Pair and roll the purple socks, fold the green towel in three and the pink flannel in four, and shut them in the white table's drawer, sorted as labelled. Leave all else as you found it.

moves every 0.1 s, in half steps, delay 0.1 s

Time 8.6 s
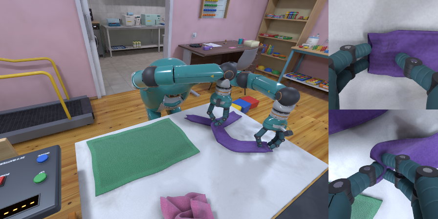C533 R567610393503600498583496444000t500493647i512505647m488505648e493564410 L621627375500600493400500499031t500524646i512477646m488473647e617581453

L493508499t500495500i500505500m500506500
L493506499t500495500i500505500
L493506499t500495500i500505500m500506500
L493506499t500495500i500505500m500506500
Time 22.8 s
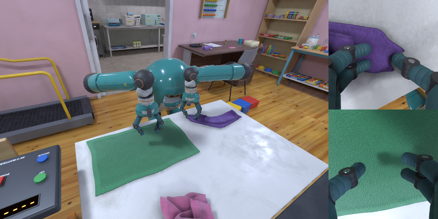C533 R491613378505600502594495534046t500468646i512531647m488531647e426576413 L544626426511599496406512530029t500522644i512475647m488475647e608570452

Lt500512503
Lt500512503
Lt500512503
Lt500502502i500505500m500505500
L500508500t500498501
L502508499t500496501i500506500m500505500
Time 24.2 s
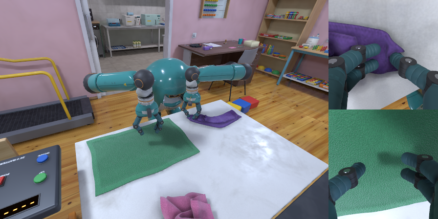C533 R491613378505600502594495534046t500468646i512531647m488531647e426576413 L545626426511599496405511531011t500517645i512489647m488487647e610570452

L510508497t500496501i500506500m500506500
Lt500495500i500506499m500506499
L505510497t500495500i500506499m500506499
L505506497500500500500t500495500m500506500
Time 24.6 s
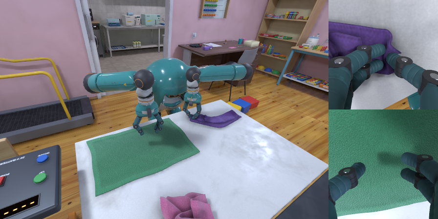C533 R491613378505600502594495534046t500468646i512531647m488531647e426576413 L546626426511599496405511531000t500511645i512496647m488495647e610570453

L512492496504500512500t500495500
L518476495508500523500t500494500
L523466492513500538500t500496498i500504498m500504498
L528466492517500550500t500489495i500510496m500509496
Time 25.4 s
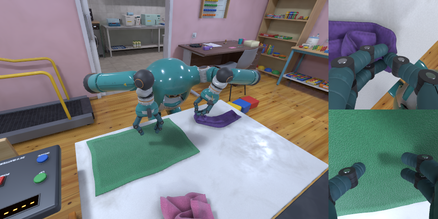C533 R491613378505600502594495534046t500468646i512531647m488531647e426576414 L555618423456589514416453527000t500509646i512498647m488499647e635587465

L527516491517500550500
L520526492513500538500
L512518496507500521500
hold
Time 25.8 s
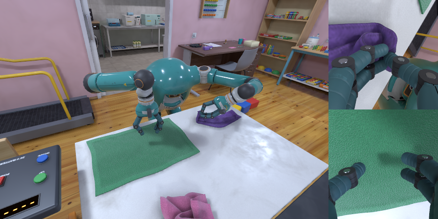C533 R491613378505600502594495534046t500468646i512531647m488531647e426576414 L560621421429567523436426520000t500509646i512498647m488499647e640598470

hold
hold
hold
hold
L512506496492500477500t500486493i500510495m500509495
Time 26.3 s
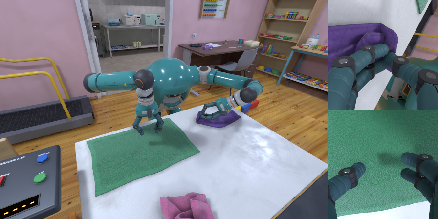C533 R491613378505600502594495534046t500468646i512531647m488531647e426575414 L560621421428566523437425520000t500509646i512498647m488499647e640598470

L525510492485500454500t500503498i500492499m500491499
L530506489481500442500t500523499i500473500m500473500
L533504490481500442500t500528500i500467500m500467500
L529498491481500442500t500527500i500473500
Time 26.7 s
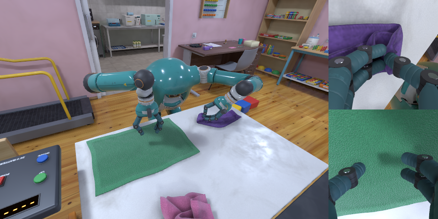C533 R491613378505600502594495534046t500468646i512531647m488531647e426575414 L565623419455588515416452527016t500519645i512486647m488486647e637588467

L523492492483500446500t500514500i500480499m500482500
Re500500500 L507476496487500462500i500485499m500487499e470450486
L490460503492500477500i500493500m500494500
L470462511491500473500i500499500m500498500
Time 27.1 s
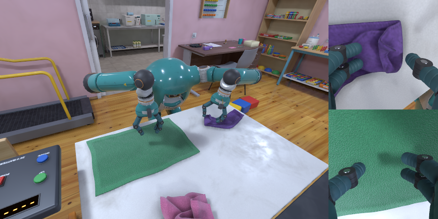C533 R491613378505600502594495534046t500468646i512531647m488531647e426575414 L570621418485599505406484530058t500538645i512463646m488464647e632579465

L454474515488500464500m500501500
L444484518485500454500i500502500
L440488520483498450500
L440492520483498450500
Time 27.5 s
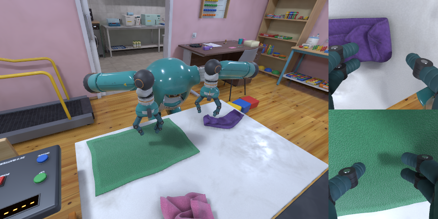C533 R491613378505600502594495534046t500468646i512531647m488531647e426575414 L562615421512599496406512531060t500539646i512461646m488462647e619569459

L445496520484500452500
L457506513488500464500
L471514509492500475500
L487512505
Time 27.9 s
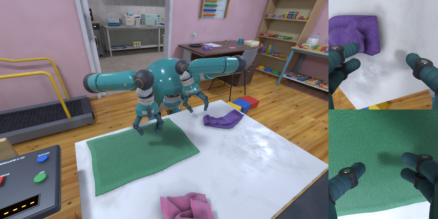C533 R491613378505600502594495534046t500468646i512531647m488531647e426575414 L550614424547587485417549526060t500539646i512462646m488462646e594561451

L496506502500500496500
hold
L500500500
L503500496501498502500
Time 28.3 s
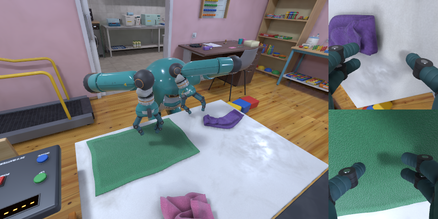C533 R491613378505600502594495534046t500468646i512531647m488531647e426575414 L549615425550585484419553526060t500539646i512462646m488462646e592561451

L524500476501480502500e508492507
L544500459500466500500e508484512
L535498468500474500500e507486510
hold
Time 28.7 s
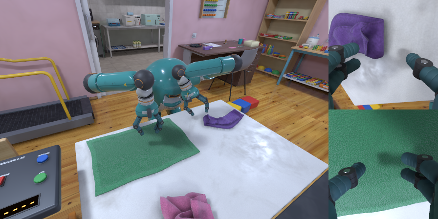C533 R491613378505600502594495534046t500468646i512531647m488531647e426576414 L555615419552585493416552512060t500539646i512462646m488462646e594559452

hold
hold
L497518499t500496500i500504500m500504500
L496534500t500495500i500505500m500505500
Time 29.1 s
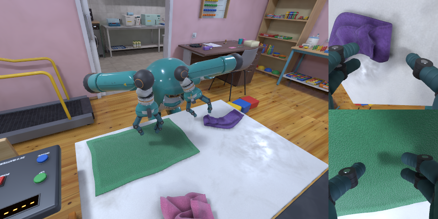C533 R491613378505600502594495534046t500468646i512531647m488531647e426576414 L556615419552585493416552511060t500539646i512462646m488462646e594559452

L499536498t500495500i500505500m500505500
L508528498t500495500i500505500m500505500
L517520498t500495500i500505500m500505500
L523512497t500495500i500505500m500505500
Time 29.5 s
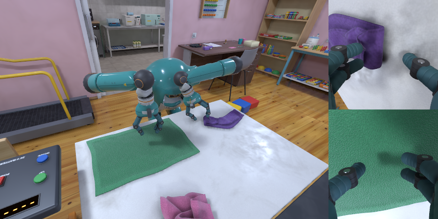C533 R491613378505600502594495534046t500468646i512531647m488531647e426576414 L557623419552585493416553511048t500533646i512467646m488467647e595562451

L523508497t500495500i500505500m500505500
L521508496t500495500i500505500m500505500
L514508497500500500500t500496500i500505500m500505500
L511506499t500496500i500505500m500505500
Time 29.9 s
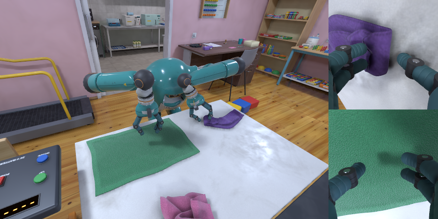C533 R491613378505600502594495534046t500468646i512531647m488531647e426576414 L561624418552585493415552511034t500525645i512473646m488473647e599563451

L509506500t500496501i500505500m500505500
L506506499t500497501i500505500m500505500
L506504499t500497501i500505500m500505500
L506504499t500496500i500505500m500505500
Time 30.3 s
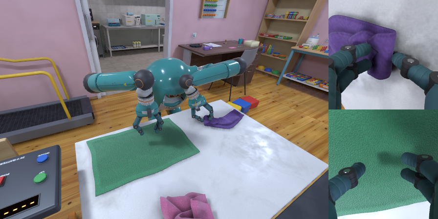C533 R491613378505600502594495534046t500468646i512531647m488531647e426576414 L562625418552585493415552511024t500519645i512478646m488478647e600563451

L506504499t500496500i500505500m500505500
L506504499t500496500i500505500m500505500
L506504499t500497501i500505500m500505500
L506504499t500497501i500505500m500505500
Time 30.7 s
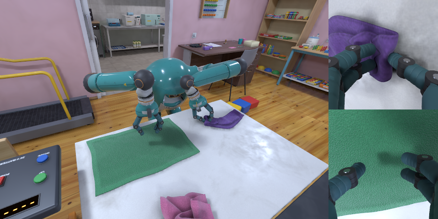C533 R491613378505600502594495534046t500468646i512531647m488531647e426576414 L563625418552585493415552511013t500514645i512483646m488483647e601564452

Lt500497501i500505500m500505500
L502500499499500503500t500496500i500505500m500505500
L509486500501500515500t500495500i500505500m500506500
L519472497505500531500t500495500i500506500m500506500
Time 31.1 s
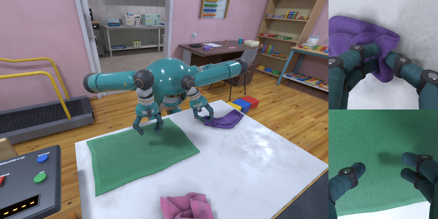C533 R491613378505600502594495534046t500468646i512531647m488531647e426576414 L564626418551586493415552511006t500511646i512487647m488488647e602564452

L528468497506500546500t500494499i500506499m500507499
L529472496506500555500t500494499i500507499m500507499
L531476495506498560500t500498499i500508499m500508499e593524553
L533482494508498563500m500508499e589536555
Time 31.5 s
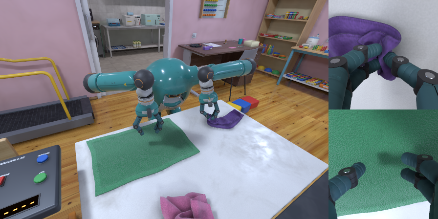C533 R491613378505600502594495534046t500468646i512531647m488531647e426576414 L569619417516599497402516512000t500509647i512491648m488492648e624567463

L534490496508500563500i500508498m500508498e579544552
L536496495509500561500t500492497i500505497m500505497
L534502496509500561500t500487495i500507496m500508496
L531508495508500559500t500483493i500510495m500510495
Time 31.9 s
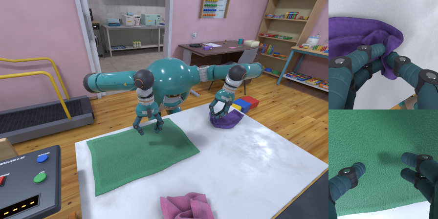C533 R491613378505600502594495534046t500468646i512531647m488531647e426576414 L576617416469595503406469511000t500511647i512494647m488495648e639578474

L529518494507500553500t500483493m500511495
L522524495505500545500
L512516498504500525500
hold
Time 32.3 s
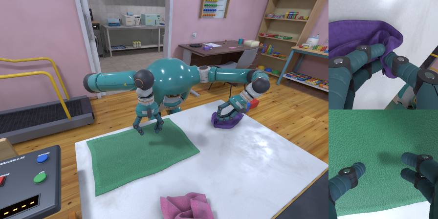C533 R491613378505600502594495534046t500468646i512531647m488531647e426576414 L581621415437577507423436509000t500509647i512494647m488495648e645588479

L498500501500500500500
hold
hold
L512502498498500479500t500486493i500509496m500510495
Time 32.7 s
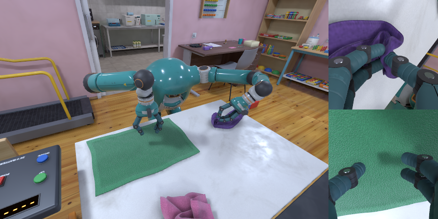C533 R491613378505600502594495534046t500468646i512531647m488531647e426575414 L580621415436576507424436509000t500509647i512494647m488495648e645588480

L528504497497500459500t500497497i500499499m500499498
L532500497495500451500t500518500i500478501m500479501
L534498496495498451500t500530499i500467500m500470500e482456491
L529492496493498452500t500530500m500472500
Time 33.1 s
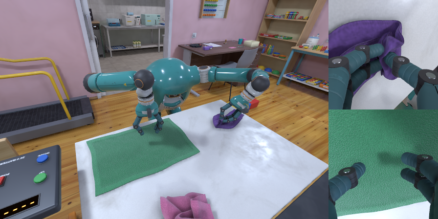C533 R491613378505600502594495534046t500468646i512531647m488531647e426575414 L586621415457590505411456510003t500511646i512490647m488491647e643583478

L523484497494500454500t500522498i500478498m500477498
L503468501496500462500t500511499i500489499
L481454503496500471500m500492499
L454462506496502462500
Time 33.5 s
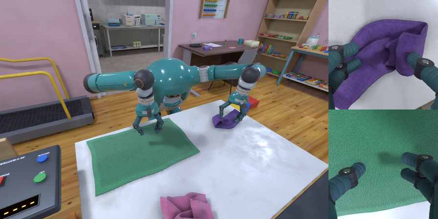C533 R491613378505600502594495534046t500468646i512531647m488531647e426576413 L590616414491600501401491511066t500543646i512459647m488459647e636572473

L433478510495502446500
L421488509492502437500
L423492508490502438500
L439504509494502449500e399466453
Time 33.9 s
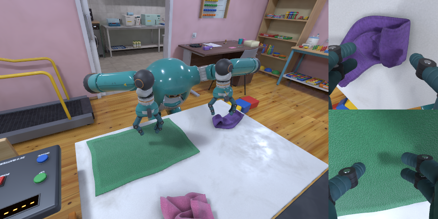C533 R491613378505600502594495534046t500468646i512531647m488531647e426576413 L579612416525597497404526512069t500544646i512458647m488457646e622564463

L458516506495500464500e424484467
L479514502497500481500e459494483
L494506501
hold
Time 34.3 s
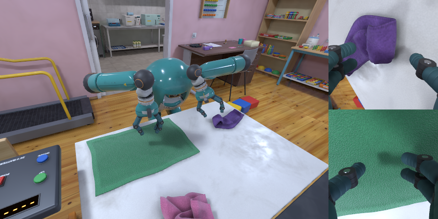C533 R491613378505600502594495534046t500468646i512531647m488531647e426575414 L569613417552585493416553511069t500544646i512458647m488457646e605560456

hold
L497524499t500496500i500504500m500504500
L497544499t500495500i500505500m500505500
L502544499m500505500
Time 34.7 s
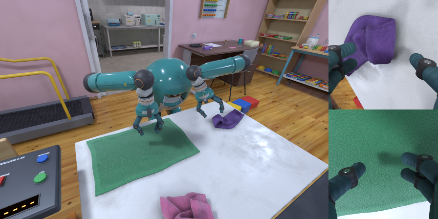C533 R491613378505600502594495534046t500468646i512531647m488531647e426575414 L569615417552585493416552511068t500543646i512458647m488458646e605561455

L509532500t500495500i500505500m500505500
L517518498t500495500i500505500m500505500
L523510497t500495500i500505500m500505500
L523508497t500495500i500505500m500505500
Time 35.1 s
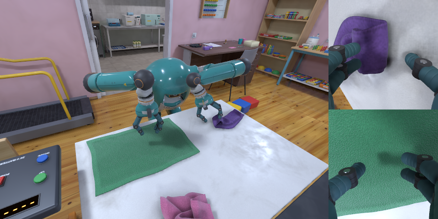C533 R491613378505600502594495534046t500468646i512531647m488531647e426575414 L572622417552585493415552511054t500536646i512465647m488464646e608565454

L521508496t500495500i500505500m500505500
L514508497t500495500i500505500m500505500
L509508500t500495500i500506500m500505500
L508506498t500496500i500506499m500505500
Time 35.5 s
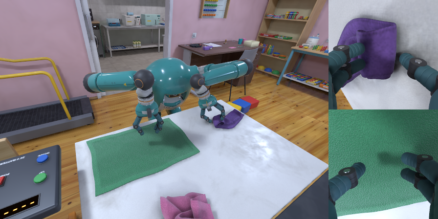C533 R491613378505600502594495534046t500468646i512531647m488531647e426575414 L575623416552585493415552511041t500528645i512470647m488470647e611565455

L508506498t500496501i500506500m500505500
L506506499t500496501i500505500m500505500
L504506500t500496501i500505500m500505500
L506506499t500496500i500505500m500505500
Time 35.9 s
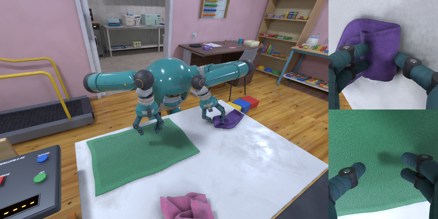C533 R491613378505600502594495534046t500468646i512531647m488531647e426575414 L576624416552585493415552511030t500523645i512476647m488475646e611566455

L506506499t500496500i500505500m500505500
L506504499t500496500i500505500m500505500
L506504499t500496501i500505500m500505500
Lt500496501i500506500m500505500
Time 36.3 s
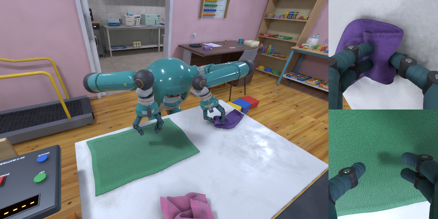C533 R491613378505600502594495534046t500468646i512531647m488531647e426575414 L578625416552585493415552511018t500516645i512481647m488481647e612566456

L502500499501500502500t500496501i500506500m500505500
L505486502494494510500t500495500i500506500m500505500
L513470504484488522500t500494500i500506500m500505500
L522464507479482533500t500493499i500507499m500506499
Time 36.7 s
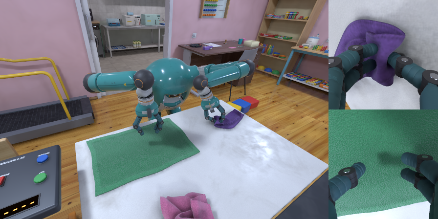C533 R491613378505600502594495534046t500468646i512531647m488531647e426575414 L578624416549587492414550509010t500513646i512486647m488484647e614566457

L526468507475476542500t500493499i500507499m500506499e579496565
L529474508474472550500t500497499i500508499m500506500e584506576
L530476509474470554500i500508499m500506500e587518585
L530484509478470557500i500509498m500507499e582530588
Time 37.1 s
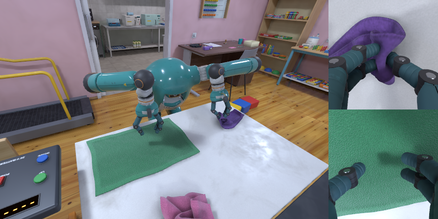C533 R491613378505600502594495534046t500468646i512531647m488531647e426575414 L583617417523595481403521486005t500511647i512489648m488487647e630565470

L531488508482470557500i500509498m500508498e573532593
L531494508486470559500i500504498m500509498
L530500509488470560500m500508499
L529506508492472558500m500508499
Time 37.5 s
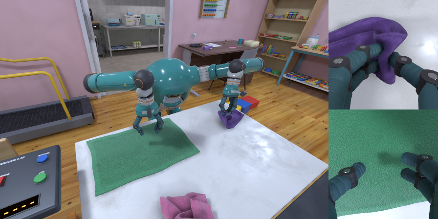C533 R491613378505600502594495534046t500468646i512531647m488531647e426576414 L589615419483593467413470461004t500513648i512492648m488492648e649575496

L528512506495476555500t500492497i500506498m500504498
L523520506497480547500t500488495i500510497m500507496
L518526504499486537500t500484493i500513495m500510494
L510518502498492522500t500484493m500511495
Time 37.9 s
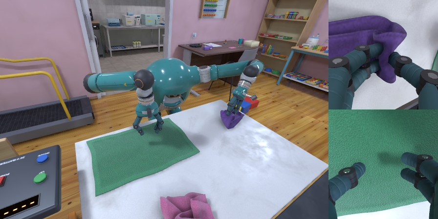C533 R491613378505600502594495534046t500468646i512531647m488531647e426576414 L594617420458581459436442450003t500513647i512493648m488492648e654580509

Lt500484493
hold
hold
hold
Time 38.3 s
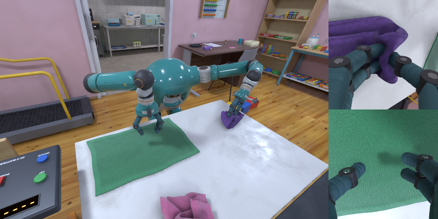C533 R491613378505600502594495534046t500468646i512531647m488531647e426576414 L595619420453576456444435449002t500513647i512494648m488493647e655581513

hold
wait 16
L501500502504500498500
L510502511515500485500t500490495i500506497m500505497
L518502518525500471500t500510500i500485501m500485501
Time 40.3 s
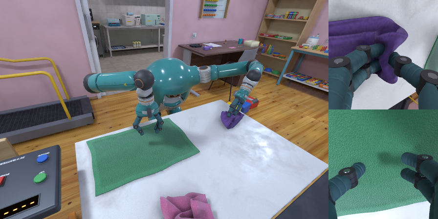C533 R491613378505600502594495534046t500468646i512531647m488531647e426576414 L595619421454578458442438447002t500513647i512494648m488493647e655581511

L524498521532500466500t500530499i500470500m500465500e488478455
L525494523533500463500i500465500m500468500e482472448
L524490519533500463500t500529498i500473499m500473499
L517484516532500466500t500515498i500481498m500484498
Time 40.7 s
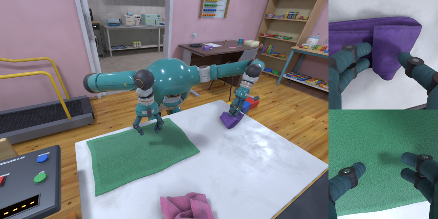C533 R491613378505600502594495534046t500468646i512531647m488531647e426576414 L601619426477595479430469436056t500538647i512466648m488464648e651576500

L505470506522502473500t500508499
L490460494512504480500
L473464483513508477500
L461478473519514467500
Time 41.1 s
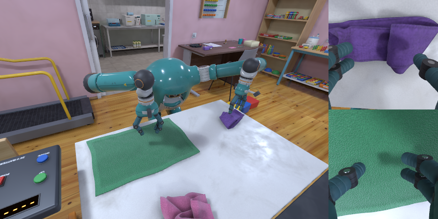C533 R491613378505600502594495534046t500468646i512531647m488531647e426576414 L602612427496600494425493435079t500549645i512452647m488452647e644571487

L450488465526518459500
L446492461529520456500e395464393
L446496461529518456500e384462407
L448500466527516461500e382460428
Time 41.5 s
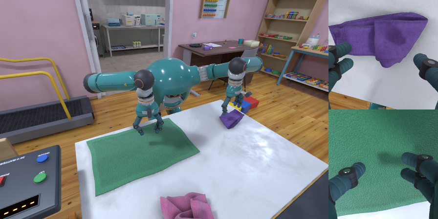C533 R491613378505600502594495534046t500468646i512531647m488531647e426576413 L593610420522597510420524446079t500549645i512452647m488452646e629565469

L459510474523514470500e401468452
L475516482517510480500e428482470
L488512490508504489500e463494485
Le489498497
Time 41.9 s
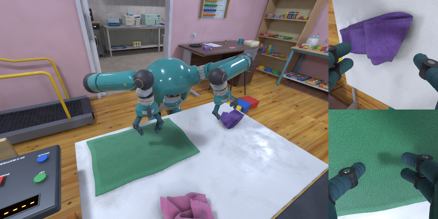C533 R491613378505600502594495534046t500468646i512531647m488531647e426576414 L585611414546585524424552461079t500549645i512452647m488452646e606559457

hold
hold
L497528506t500494500i500504500m500504500
L496552509i500505500m500505500
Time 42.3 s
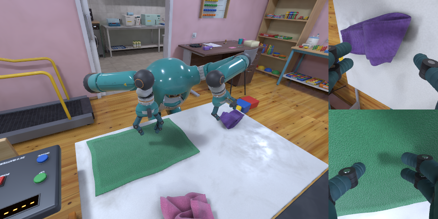C533 R491613378505600502594495534046t500468646i512531647m488531647e426576414 L584612415547585524424552461079t500549645i512452647m488452646e607559457

L502550508i500505500m500505500
L507532505t500497500i500505500m500505500
L514518509t500496500i500505500m500505500
L519510510t500496500i500505500m500505500
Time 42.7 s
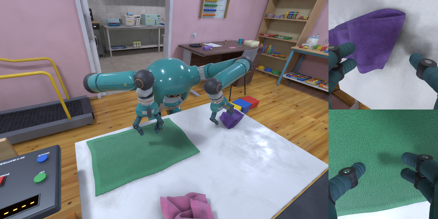C533 R491613378505600502594495534046t500468646i512531647m488531647e426576414 L585621416547585524424553461069t500543645i512457647m488457646e609562456

L521508510t500495500i500505500m500505500
L518508509t500495500i500505500m500505500
L513508507t500495500i500505500m500505500
L508508503t500496500i500505500m500505500
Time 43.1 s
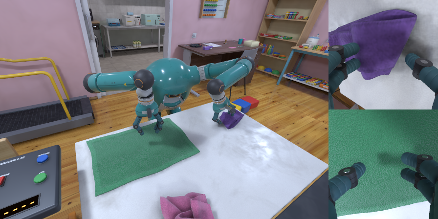C533 R491613378505600502594495534046t500468646i512531647m488531647e426576414 L589622418546585524424552461055t500536645i512463647m488463646e613563458

L505506502t500496500i500505500m500505500
L505506502t500496501i500505500m500505500
Lt500496501i500505500m500505500
L503506501t500496501i500505500m500505500
